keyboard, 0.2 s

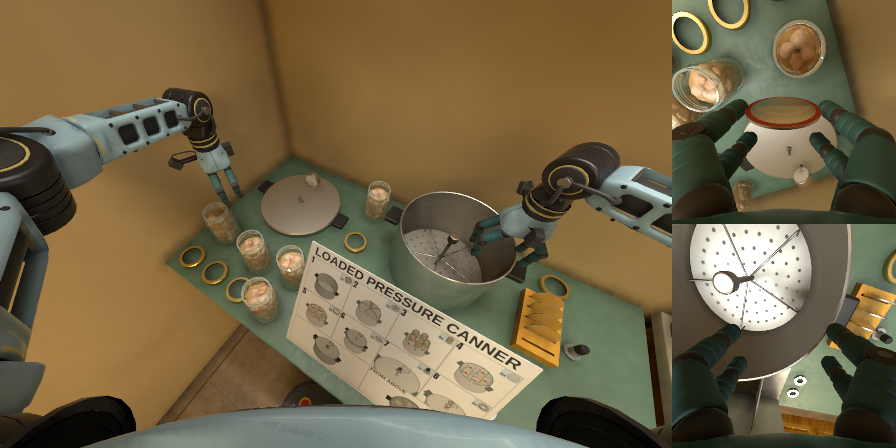R 354 459 275, 0 100 0, 96 0 -27, 79, tips 19 -48 131, 19 47 131, -19 47 131, -19 -47 131. L -296 474 482, 0 100 0, -50 0 86, 65, tips 18 40 131, 19 -41 131, -19 -36 131, -19 35 131. Base. Head 0 53. Camera 684, 0 80 60, 100 0 0

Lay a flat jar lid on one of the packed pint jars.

L> a11 f13 w7 q9 x15
